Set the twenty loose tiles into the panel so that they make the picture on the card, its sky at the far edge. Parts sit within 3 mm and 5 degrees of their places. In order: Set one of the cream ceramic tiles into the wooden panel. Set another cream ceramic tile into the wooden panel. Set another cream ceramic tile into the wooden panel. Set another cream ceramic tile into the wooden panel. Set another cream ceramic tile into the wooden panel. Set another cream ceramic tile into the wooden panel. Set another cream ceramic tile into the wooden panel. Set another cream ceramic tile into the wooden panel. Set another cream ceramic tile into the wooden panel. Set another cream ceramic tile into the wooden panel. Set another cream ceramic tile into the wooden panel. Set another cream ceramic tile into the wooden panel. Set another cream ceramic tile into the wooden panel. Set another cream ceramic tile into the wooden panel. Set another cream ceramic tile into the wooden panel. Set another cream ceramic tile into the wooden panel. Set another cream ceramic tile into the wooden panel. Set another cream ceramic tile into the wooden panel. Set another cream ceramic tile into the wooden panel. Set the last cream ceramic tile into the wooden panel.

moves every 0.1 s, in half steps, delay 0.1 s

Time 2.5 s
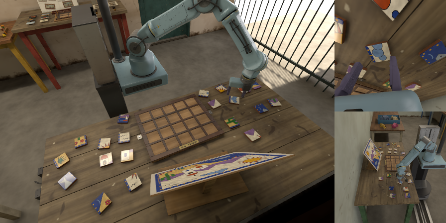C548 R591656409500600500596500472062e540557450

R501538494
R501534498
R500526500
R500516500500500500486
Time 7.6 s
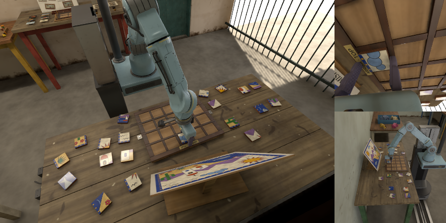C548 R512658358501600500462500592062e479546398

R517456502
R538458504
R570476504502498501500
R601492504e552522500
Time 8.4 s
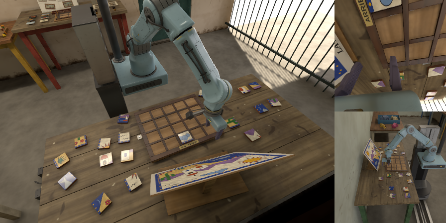C548 R546651360500600500460500592062e498551402

R614500506498498499500
R614500506498498499500
R611506507500498500500
R605512506500498500500
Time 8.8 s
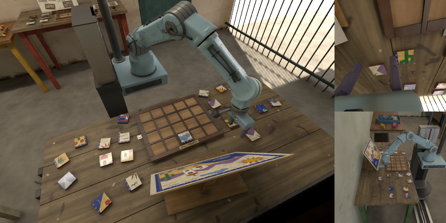C548 R571652361500600500459500591062e514562404

R587516506
R565516504
R539512502
R518508500498498499500
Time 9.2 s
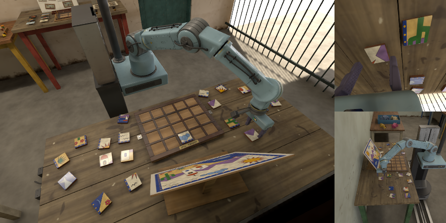C548 R586655362500600500458500591062e525575406

hold
R500500500500500500500
hold
hold
R501518498
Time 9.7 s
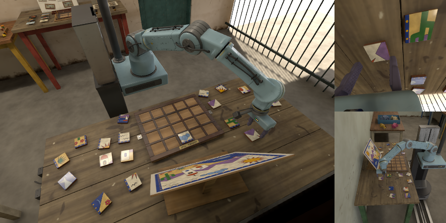C548 R586655362500600500458500591062e525575406

R504536497
R503542499
R500532500
R500520500
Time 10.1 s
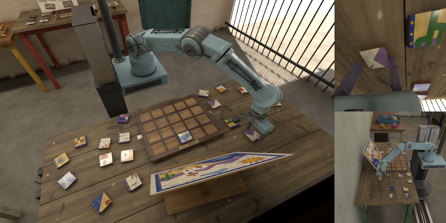C548 R587663362500600500458500591062e526580405

R500514500500500500486
hold
hold
hold
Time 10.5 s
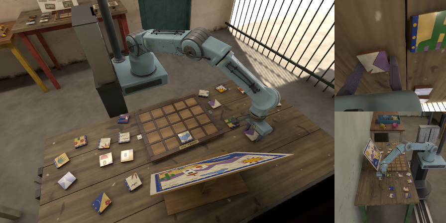C548 R587664362500600500458500591051e527581405

hold
hold
R500482500500500500495
R498464499
R483454503
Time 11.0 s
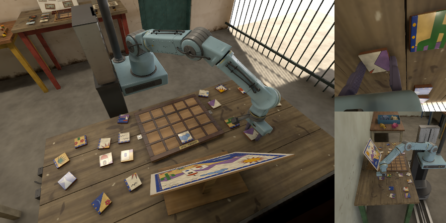C548 R587662362500600500458500591051e526579406

R461456510
R435460516500502500500
R415470522e436414499
R401480523500502500500
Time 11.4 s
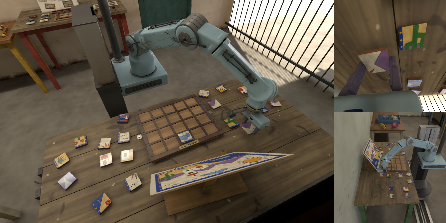C548 R576653364500600499458500591051e516562406

R389490529
R381496531502502501500
R376498531
R379502530502502501500
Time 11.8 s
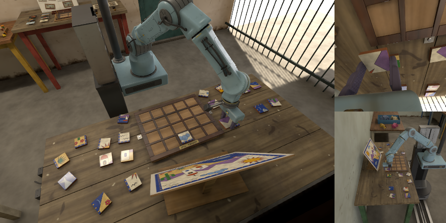C548 R551651371500600500460500591051e500546408

R382506529500504500500
R392510526
R413514521
R444514514
